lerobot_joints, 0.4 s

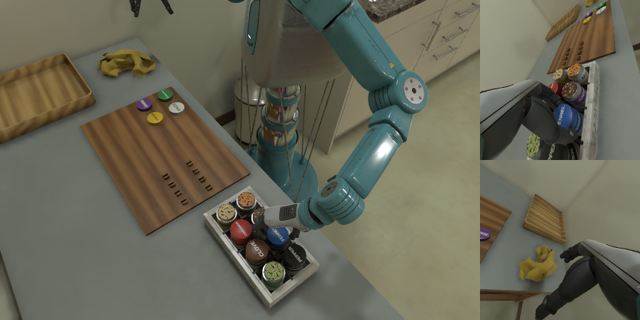R joints 16 21 -12 130 14 -100 22, 429 -228 210, 0 0 -100, 100 0 0, 96, tips 15 -12 123, 21 106 124, 4 106 125. L joints -47 29 56 93 90 -65 -71, 132 577 75, 1 2 -100, -96 27 0, 51, tips 16 -12 125, 21 -78 125, 4 -78 125. Torso joints 402. Base. Camera 266 938 841, -7 -61 -79, -99 12 0
{"right_j1.pos": 15.7, "right_j2.pos": 21.1, "right_j3.pos": -11.7, "right_j4.pos": 130.0, "right_j5.pos": 13.8, "right_j6.pos": -100.2, "right_j7.pos": 22.5, "right_grip.pos": 100, "right_thumb_x.pos": 15.0, "right_thumb_y.pos": -12.0, "right_thumb_z.pos": 123.1, "right_index_x.pos": 21.2, "right_index_y.pos": 105.6, "right_index_z.pos": 124.3, "right_middle_x.pos": 4.0, "right_middle_y.pos": 106.3, "right_middle_z.pos": 125.3, "left_j1.pos": -46.7, "left_j2.pos": 28.7, "left_j3.pos": 55.8, "left_j4.pos": 93.1, "left_j5.pos": 89.7, "left_j6.pos": -64.9, "left_j7.pos": -71.5, "left_grip.pos": 53, "left_thumb_x.pos": 16.5, "left_thumb_y.pos": -12.1, "left_thumb_z.pos": 124.5, "left_index_x.pos": 20.7, "left_index_y.pos": -78.3, "left_index_z.pos": 125.4, "left_middle_x.pos": 4.0, "left_middle_y.pos": -78.4, "left_middle_z.pos": 124.8, "t1.pos": 402.0, "forward.pos": 0.0, "left.pos": 0.0, "turn_left.pos": 0.0}

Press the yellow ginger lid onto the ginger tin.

{"right_j1.pos": 15.7, "right_j2.pos": 21.1, "right_j3.pos": -11.7, "right_j4.pos": 129.9, "right_j5.pos": 13.8, "right_j6.pos": -100.1, "right_j7.pos": 22.5, "right_grip.pos": 100, "right_thumb_x.pos": 15.0, "right_thumb_y.pos": -12.0, "right_thumb_z.pos": 123.1, "right_index_x.pos": 21.2, "right_index_y.pos": 105.6, "right_index_z.pos": 124.3, "right_middle_x.pos": 4.0, "right_middle_y.pos": 106.3, "right_middle_z.pos": 125.3, "left_j1.pos": -50.8, "left_j2.pos": 28.2, "left_j3.pos": 59.3, "left_j4.pos": 104.5, "left_j5.pos": 88.5, "left_j6.pos": -66.2, "left_j7.pos": -61.5, "left_grip.pos": 61, "left_thumb_x.pos": 15.4, "left_thumb_y.pos": -10.2, "left_thumb_z.pos": 124.5, "left_index_x.pos": 20.7, "left_index_y.pos": -83.4, "left_index_z.pos": 125.4, "left_middle_x.pos": 4.0, "left_middle_y.pos": -82.5, "left_middle_z.pos": 124.8, "t1.pos": 402.1, "forward.pos": 0.1, "left.pos": -0.1, "turn_left.pos": 0.0}
